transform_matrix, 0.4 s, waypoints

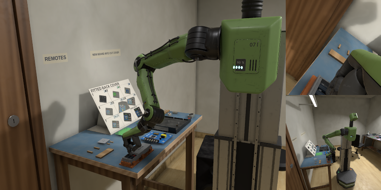R 132 -458 45, 2 -6 -100, -1 -100 6, 0, tips 21 43 80, 19 41 122, 6 43 75, -10 41 66. Base. Camera 973 80 534, -85 -47 -22, -48 88 -3
matrix: 1.000 -0.012 0.016 0.132 -0.011 -0.998 -0.060 -0.458 0.017 0.060 -0.998 0.045; gripper: 0.000; thumb: 0.021 0.043 0.080; index: 0.019 0.041 0.122; middle: 0.006 0.043 0.075; ring: -0.010 0.041 0.066
base: 0.000 0.000 0.000

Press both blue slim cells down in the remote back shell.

matrix: 1.000 -0.013 0.009 0.132 -0.012 -0.998 -0.053 -0.454 0.009 0.053 -0.999 0.039; thumb: 0.021 0.044 0.080; index: 0.018 0.045 0.124; middle: 0.006 0.044 0.075; ring: -0.010 0.040 0.067
